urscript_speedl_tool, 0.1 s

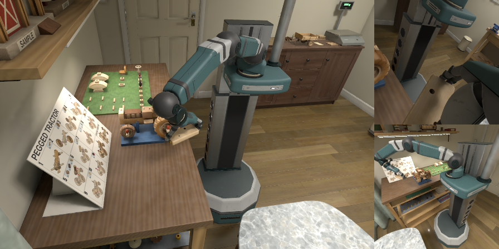R 6 538 672, -15 97 19, 80 0 60, 96, tips 16 -22 117, 22 114 119, 5 114 122. Base. Camera 1560, 3 59 80, 100 -4 0

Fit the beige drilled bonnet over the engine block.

speedl(in_tool([0.000, 0.000, 0.000, 0.00, 0.00, 0.00]), a=5)
rq_move(0)
set_thumb([0.000, 0.000, 0.000])
set_index([0.000, 0.000, 0.000])
set_middle([0.000, 0.000, 0.000])
set_base([-0.003, 0.000, -0.38])
